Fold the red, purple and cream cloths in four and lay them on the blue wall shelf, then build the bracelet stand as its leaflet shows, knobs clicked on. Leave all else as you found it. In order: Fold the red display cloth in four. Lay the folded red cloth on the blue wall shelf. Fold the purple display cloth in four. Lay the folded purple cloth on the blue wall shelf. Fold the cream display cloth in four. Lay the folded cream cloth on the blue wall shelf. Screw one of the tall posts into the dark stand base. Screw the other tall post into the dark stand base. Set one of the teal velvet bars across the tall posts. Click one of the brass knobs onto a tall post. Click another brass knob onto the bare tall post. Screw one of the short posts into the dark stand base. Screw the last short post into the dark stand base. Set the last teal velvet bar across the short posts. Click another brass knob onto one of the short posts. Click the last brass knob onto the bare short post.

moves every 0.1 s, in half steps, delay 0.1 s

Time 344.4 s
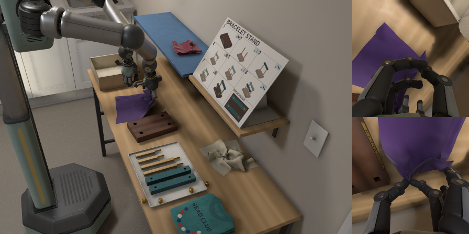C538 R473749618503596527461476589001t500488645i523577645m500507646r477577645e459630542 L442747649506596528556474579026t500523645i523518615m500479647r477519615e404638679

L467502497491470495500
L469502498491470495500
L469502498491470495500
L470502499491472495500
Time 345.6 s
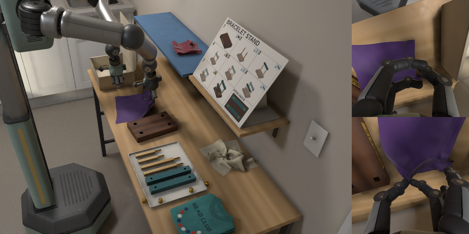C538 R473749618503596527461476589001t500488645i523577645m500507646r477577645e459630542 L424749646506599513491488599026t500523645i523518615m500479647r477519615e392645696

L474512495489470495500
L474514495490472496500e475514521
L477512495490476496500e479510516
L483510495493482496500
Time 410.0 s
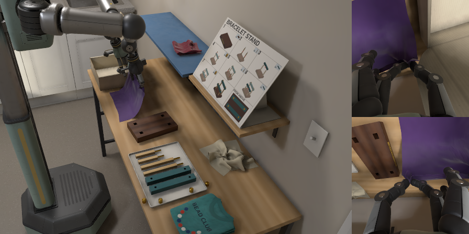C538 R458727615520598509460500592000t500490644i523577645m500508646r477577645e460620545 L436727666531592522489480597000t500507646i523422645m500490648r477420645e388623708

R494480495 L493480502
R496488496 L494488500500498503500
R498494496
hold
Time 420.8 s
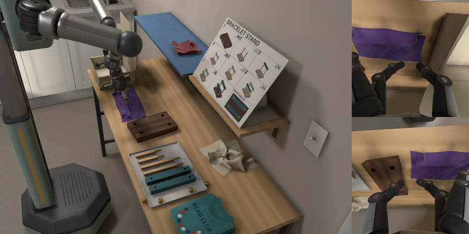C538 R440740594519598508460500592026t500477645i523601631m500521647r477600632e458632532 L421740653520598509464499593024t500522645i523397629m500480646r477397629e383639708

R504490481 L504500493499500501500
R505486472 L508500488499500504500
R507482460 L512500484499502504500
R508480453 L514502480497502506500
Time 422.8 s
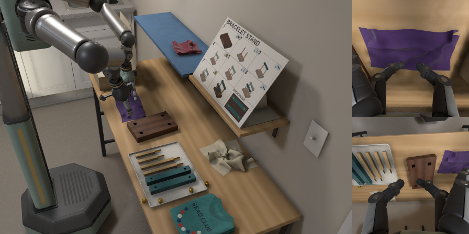C538 R450725553523597510460500592026t500477645i523601631m500521647r477600632e436619479 L438754634500600500469500595024t500522645i523397629m500480646r477397629e398647685

hold
L497498500
hold
Lt500508503i500504504m500493503r500504504
Lt500525506i500513510m500476505r500513510
Lt500539503i500523515m500458502r500522514
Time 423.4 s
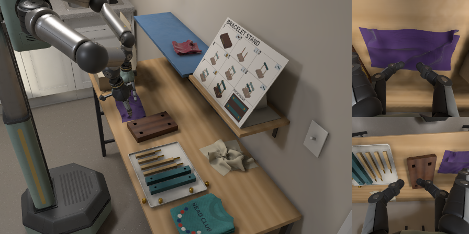C538 R450725552523597510460500592026t500477645i523601631m500521647r477600632e436619479 L438754634501600500469500595027t500523645i523398629m500478647r477398630e398647684

Lt500543498i500524513m500456497r500524513
Li500517508m500469495r500517508
Lt500521495m500484496
Li500503502
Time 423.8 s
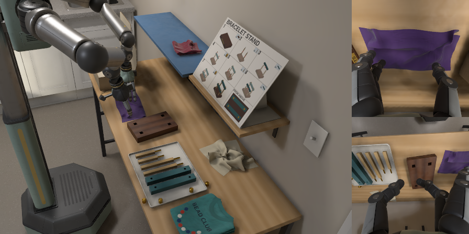C538 R450725552523597510460500592026t500477645i523601631m500521647r477600632e436619479 L438754634501600500469500595115t500564648i523423645m500432648r477423645e398647684

hold
Lt500501499i500504501m500501500r500503501
Lt500496499i500507500m500505500r500506500
L497502500t500493499i500510500m500509500r500509500
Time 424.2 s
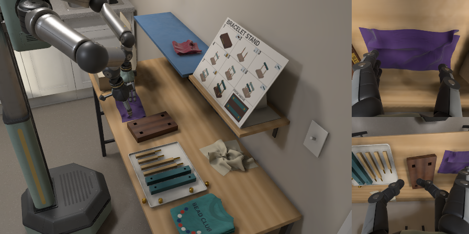C538 R450725552523597510460500592026t500477645i523601631m500521647r477600632e436619479 L438754634501600500469500595126t500574645i523426647m500427647r477426646e398647684

L497506500t500491500i500510500m500510500r500510500
L497508500t500490500i500510500m500510500r500510500
L499510501t500491500i500510500m500510500r500511500
L499514501i500511500m500511500r500511500
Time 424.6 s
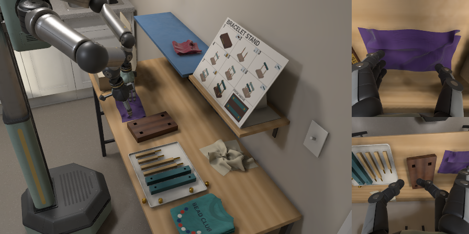C538 R450725552523597510460500592026t500477645i523601631m500521647r477600632e436619479 L438755634500600500469500595108t500564645i523439647m500439647r477438647e398647684

L496516502t500494500i500511500m500511500r500511500
L496516502t500494500i500511500m500511500r500511500
L496516502t500493500i500511500m500511500r500512500
L497516500t500491500i500510500m500510500r500510500
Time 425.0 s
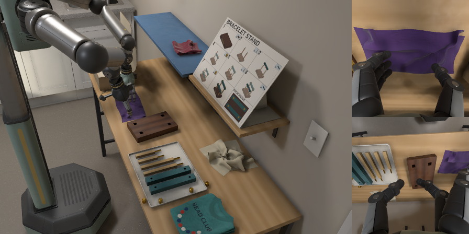C538 R450725552523597510460500592026t500477645i523601631m500521647r477600632e436619479 L438759634501600500469500595087t500557646i523452647m500452647r477452647e397649683

L499516501t500491500i500505500m500504500r500505500
L499516501t500490500i500503500m500504500r500503500
L497516500t500490500
L497514500t500500499i500502500r500502500
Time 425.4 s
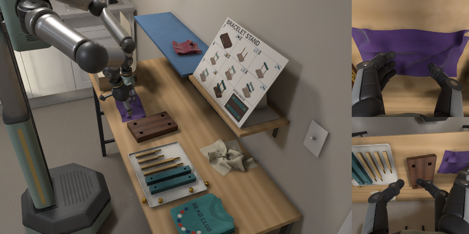C538 R450725552523597510460500592026t500477645i523601631m500521647r477600632e436619479 L438763634500600500469500595070t500548646i523460647m500460647r477460647e397651681

L497512500t500497499i500504499m500504499r500504499
L499510501t500499500i500501500m500501500r500501500
L499506501t500495500
L497502500i500501500m500501500r500501500
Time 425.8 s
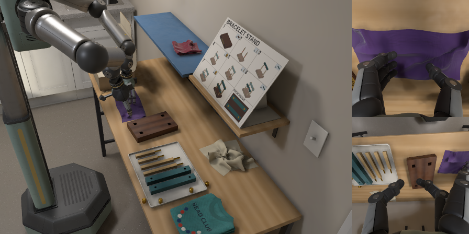C538 R450725552523597510460500592026t500477645i523601631m500521647r477600632e436619479 L438766634501600500469500595063t500544645i523463646m500463647r477463646e397653680

L496500502t500499500i500499500m500499500r500499500
Lt500499500
Lt500499500i500499500m500499500
hold
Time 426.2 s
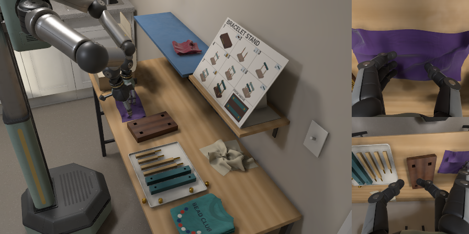C538 R450725552523597510460500592026t500477645i523601631m500521647r477600632e436619479 L438767634501600500469500595061t500540645i523462647m500462647r477462646e396653680

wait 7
L497500503
hold
hold
hold
hold
L497500500
L497502500
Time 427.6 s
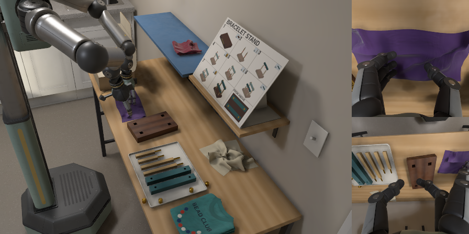C538 R450725552523597510460500592026t500477645i523601631m500521647r477600632e436619479 L438767635501600500469500595060t500540645i523462647m500462647r477462646e396654680

L497504500
L499506501
L499508501
L497508500
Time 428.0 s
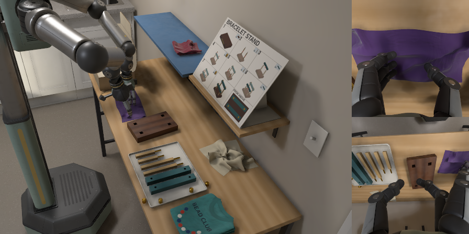C538 R450725552523597510460500592026t500477645i523601631m500521647r477600632e436619479 L438768635501600500469500595060t500540645i523462647m500462647r477462646e396654679

L497508500
L497508500
L496506502
hold
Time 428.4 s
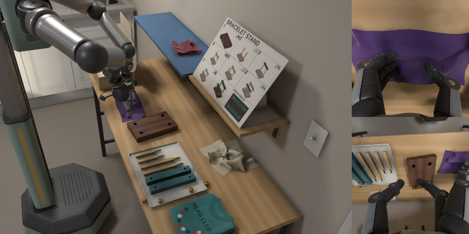C538 R450725552523597510460500592026t500477645i523601631m500521647r477600632e436619479 L438770634500600500469500595060t500540645i523462647m500462647r477462646e396655678

L499500501
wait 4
L497500500
hold
L497502503
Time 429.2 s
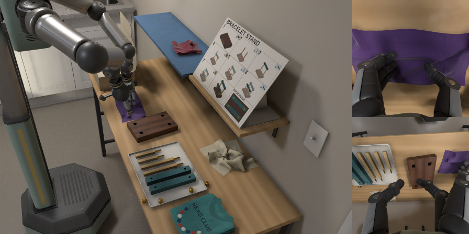C538 R450725552523597510460500592026t500477645i523601631m500521647r477600632e436619479 L438771634501600500469500595060t500540645i523462647m500462647r477462646e396656678

hold
hold
L497498500
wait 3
L497500500
hold
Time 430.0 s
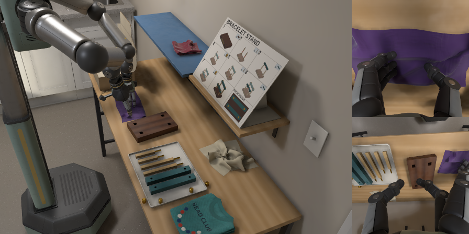C538 R450725552523597510460500592026t500477645i523601631m500521647r477600632e436619479 L438771635501600500469500595060t500540645i523462647m500462647r477462646e396656678

L497502500
hold
hold
hold
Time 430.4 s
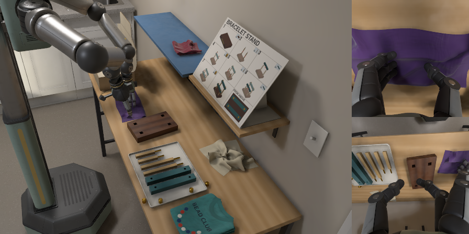C538 R450725552523597510460500592026t500477645i523601631m500521647r477600632e436619479 L438772634501600500469500595060t500540645i523462647m500462647r477462646e396656678

hold
L499500501
L499502501
Lm500499500
hold
Li500499500
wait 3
L499504501t500499499
hold
L496506502
Li500499501
hold
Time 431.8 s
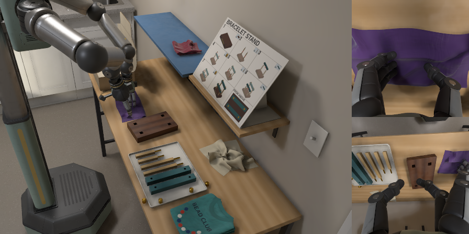C538 R450725552523597510460500592026t500477645i523601631m500521647r477600632e436619479 L438772634501600500470501595060t500540644i523462646m500462646r477462646e396656677

Lm500498500
Lt500499501
Lt500498500i500501500m500501500r500501500
Lt500495500i500505500m500505500r500505500
Lt500491500i500509500m500509500r500509500
Lt500488500i500512500m500511500r500511500
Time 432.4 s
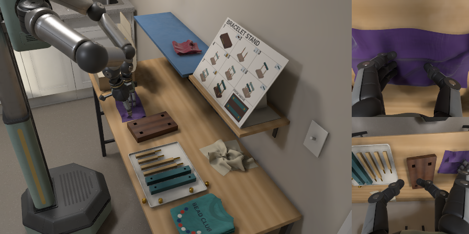C538 R450725552523597510460500592026t500477645i523601631m500521647r477600632e436619479 L438772634501600499469501595058t500539644i523463646m500463646r477463646e396656678

Lt500488500i500512500m500512500r500512500
Lt500488500i500511500m500511500r500511500
L497506503t500497500i500501500m500501500r500501500
Lt500492498i500503499m500503499r500503499
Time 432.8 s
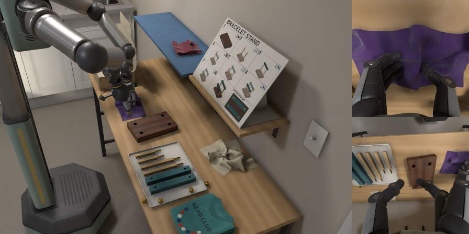C538 R450725552523597510460500592026t500477645i523601631m500521647r477600632e436619479 L438772634501600500469500595035t500528645i523475646m500475646r477475646e396656677

Lt500487497i500506499m500506499r500506499
Lt500487497i500507499r500507499
Lm500506499
Lt500493498i500505499m500505499r500505499
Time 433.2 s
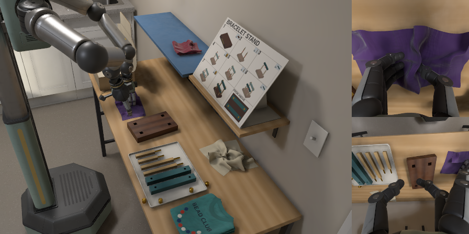C538 R450726552523597510460500592026t500477645i523601631m500521647r477600632e436619479 L439772634501600500469500595021t500518643i523480645m500480645r477480646e396656677

Li500505500m500505500r500505500
Lt500499500i500503500m500503500r500503500
Lt500502502i500501501m500501501
Lt500503502r500500501
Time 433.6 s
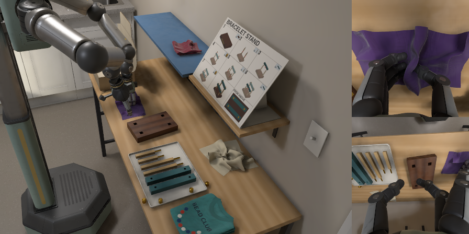C538 R450725552523597510460500592026t500477645i523601631m500521647r477600632e436619479 L439772634501600500469501595010t500513641i523485645m500485645r477485645e396657677

Lt500503502i500499501
Lm500499501
Lt500502501i500499501
Lt500502501
Lt500503501r500499501
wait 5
Lt500499500i500500501m500501500r500501500
Lt500495499i500503500m500503500r500503499
Lt500490497i500505499m500505499r500505499
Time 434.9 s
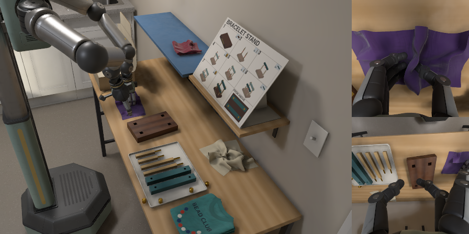C538 R450725552523597510460500592026t500477645i523601631m500521647r477600632e436619479 L439772634501600500469501595014t500517644i523485646m500485646r477485646e396656677

Lm500505499r500505499
L494502503t500492497i500504499m500505499r500505499
Li500504499m500504499r500504499
Lt500495498m500504499r500503499
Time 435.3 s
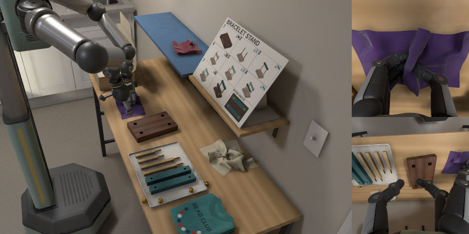C538 R450726552523597510460500592026t500477645i523601631m500521647r477600632e436619479 L438772634501600500469501595003t500509641i523489645m500489645r477490645e396657677

L496500504i500503500
Lt500496499m500505499r500502500
Lt500496499
Lr500502500
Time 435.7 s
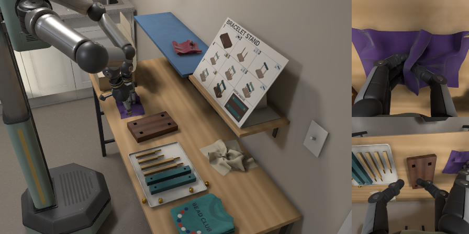C538 R450725552523597510460500592026t500477645i523601631m500521647r477600632e436619479 L438772634501600500469500595001t500508641i523492645m500489645r477493645e396656677

Lt500495499i500503500m500506499
Lt500495498i500503499
Lr500502499
Lt500494498i500503499m500507498
Lr500502500
hold
hold
Lt500493497i500503499m500508498r500502500
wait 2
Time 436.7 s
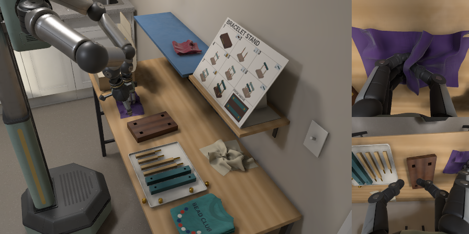C538 R450725552523597510460500592026t500477645i523601631m500521647r477600632e436619479 L438772634501600500469500595001t500507642i523493645m500489646r477495645e396656677

Li500503499
hold
Lr500501499
hold
L496500502
L496496502
L499492501
L499486501
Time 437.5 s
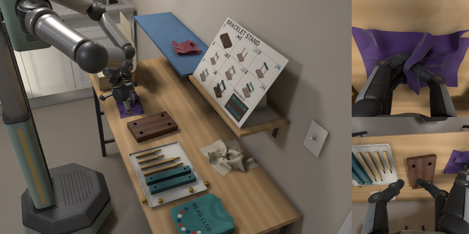C538 R450726552523597510460500592026t500477645i523601631m500521647r477600632e436619479 L438771635501600500469500595000t500507642i523495645m500489647r477496644e396656678

L497478500e509484503
L497474500
L499472501r500501500
L496474502
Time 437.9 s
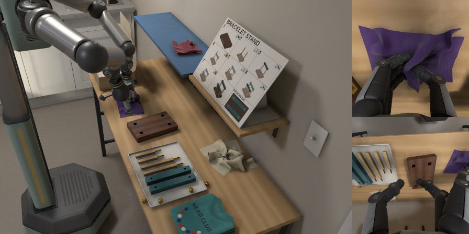C538 R450725552523597510460500592026t500477645i523601631m500521647r477600632e436619479 L438767634501600500469500595000t500507642i523495644m500489647r477496644e397653679

L499474501t500493497
L497474503m500509497
L497474500
L497474500i500502500
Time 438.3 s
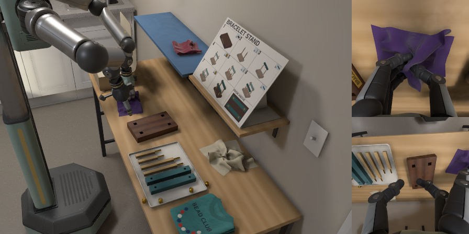C538 R450725552523597510460500592026t500477645i523601631m500521647r477600632e436619479 L438762635501600500469500595000t500507642i523496644m500489647r477497644e397651682

L497472500
L497474500r500501500
L496478502t500492497
L497482503
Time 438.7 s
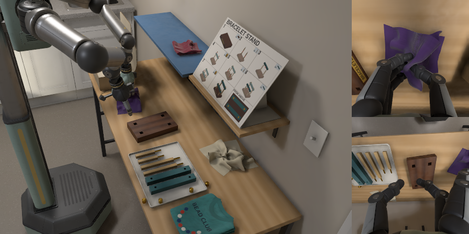C538 R450725552523597510460500592026t500477645i523601631m500521647r477600632e436619479 L438756634501600500469500595000t500507643i523497645m500489647r477497644e397648684

L499488501
L499492499i500502499m500510496
L497496500r500502499
Lt500492496
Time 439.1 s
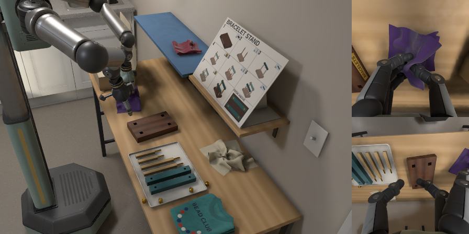C538 R450725552523597510460500592026t500477645i523601631m500521647r477600632e436619479 L438754634501600500469500595000t500506643i523497644m500488647r477497644e397647685

hold
Lr500501500
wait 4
Li500497501r500497501
Li500495501r500496500
hold
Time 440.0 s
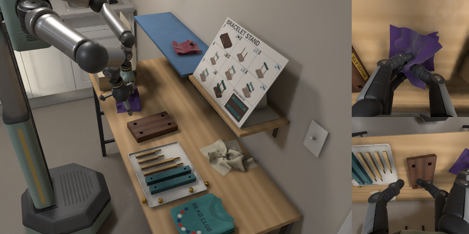C538 R450725552523597510460500592026t500477645i523601631m500521647r477600632e436619479 L438754635501600500469500595000t500506643i523497644m500488647r477498644e397647685

Li500495501r500495501
Li500495501r500494501
Li500495501r500494501
Li500495500r500494501
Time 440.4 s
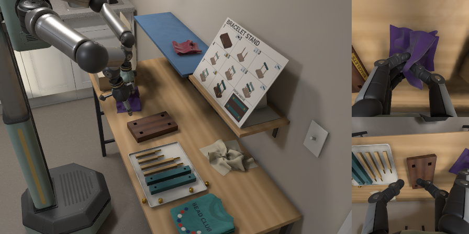C538 R450725552523597510460500592026t500477645i523601631m500521647r477600632e436619479 L438754634501600500469500595000t500506643i523491646m500488647r477492645e397647685

Li500496500r500495501
hold
hold
hold
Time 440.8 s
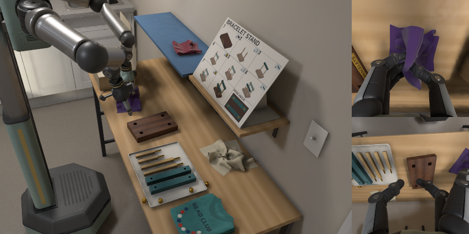C538 R450725552523597510460500592026t500477645i523601631m500521647r477600632e436619479 L438754634501600500469500595000t500506643i523486646m500488647r477486646e397647685

hold
hold
hold
hold
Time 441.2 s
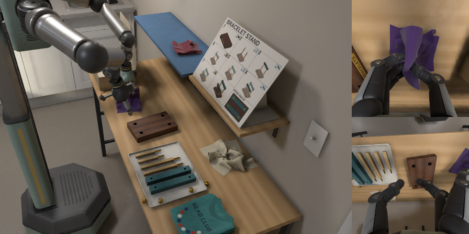C538 R450725552523597510460500592026t500477645i523601631m500521647r477600632e436619479 L438754634501600500469500595000t500506643i523485646m500488647r477486646e397647685

hold
L497494500
L497490500
L499482501
L496474502
L496464502
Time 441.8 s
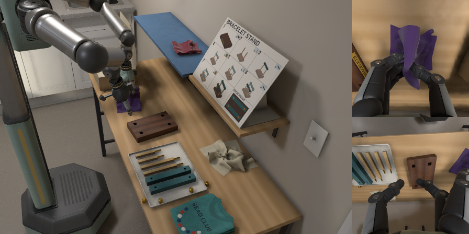C538 R450725552523597510460500592026t500477645i523601631m500521647r477600632e436619479 L438752634501600500469500595000t500506643i523485646m500488647r477486646e398646685

L496458502
L499456501
L497456500
L497454500e510470504
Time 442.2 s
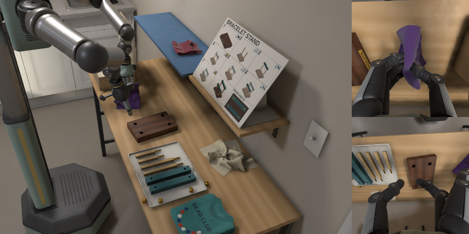C538 R450725552523597510460500592026t500477645i523601631m500521647r477600632e436619479 L438744634501600500469500595000t500506643i523485646m500488647r477486646e398642688

L499454501e513458504
L497454500500502500500e514452502
L496454502500504500500e511456502
L494456500500508500500e510456501
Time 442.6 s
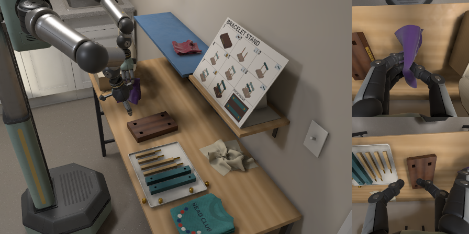C538 R450725552523597510460500592026t500477645i523601631m500521647r477600632e436619479 L438734634501600500470500595000t500506643i523485646m500488647r477486646e400634689

L494456500500512500500e510450501
L494456500501514501500
L493456499501514501500
L493462499500512500500e502468504
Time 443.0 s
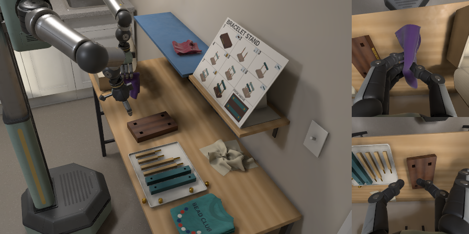C538 R450726552523597510460500592026t500477645i523601631m500521647r477600632e436619479 L437725634501600501477500597000t500506643i523485646m500488647r477486646e402624690

Re504494504 L493470499500510500500e503468503
L494480500e504474496
L496486502500504500500e503480497
Le504490496
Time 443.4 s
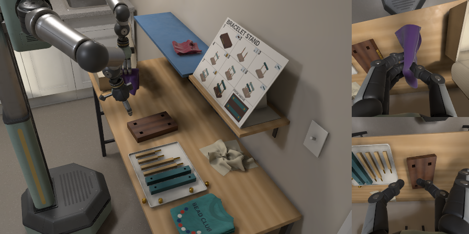C538 R450725553523597510460500592026t500477645i523601631m500521647r477600632e436618479 L437719634501600501484499599000t500506643i523485646m500488647r477486646e402618691

hold
hold
hold
hold
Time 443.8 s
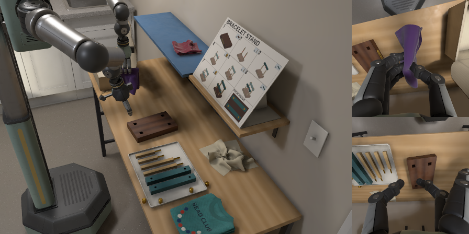C538 R450725552523597510460500592026t500477645i523601631m500521647r477600632e436619479 L437718634501600501485499599000t500506643i523485646m500488647r477486646e402616690

hold
hold
hold
hold
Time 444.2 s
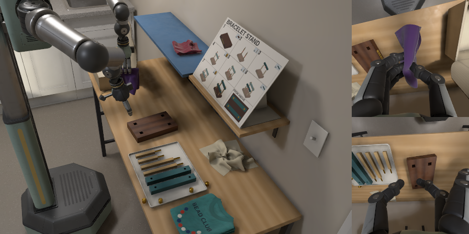C538 R450725553523597510460500592026t500477645i523601631m500521647r477600632e436619479 L437718634500600501485499599000t500506643i523485646m500488647r477486646e402616690

hold
hold
hold
hold
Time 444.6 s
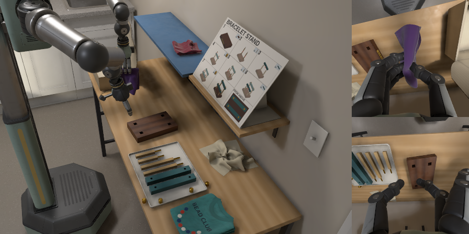C538 R450725552523597510460500592026t500477645i523601631m500521647r477600632e436619479 L437718634500600501485499599000t500506643i523485646m500488647r477486646e402616690

hold
hold
hold
hold
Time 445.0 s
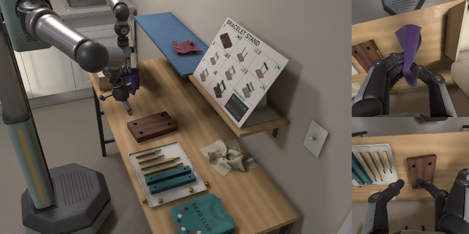C538 R450725552523597510460500592026t500477645i523601631m500521647r477600632e436619479 L437718634500600501485499599000t500506643i523485646m500488647r477486646e402616690

hold
hold
hold
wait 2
B501499500
